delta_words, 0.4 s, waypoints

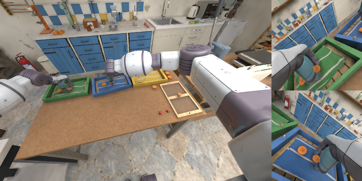R -213 565 578, 0 100 1, -34 -1 94, 31, tips 21 32 153, 30 84 155, 6 83 154. L -555 568 500, 0 100 -1, 5 -1 -100, 30, tips 21 -31 153, 30 -80 155, 6 -83 155. Base. Head -12 50. Camera 601, 0 77 64, 100 0 0

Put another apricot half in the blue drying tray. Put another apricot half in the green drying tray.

R right 0 open 3t500499500i500501500m500501500 L right 0 open 25t500510500i500484500m500487500 B500500500
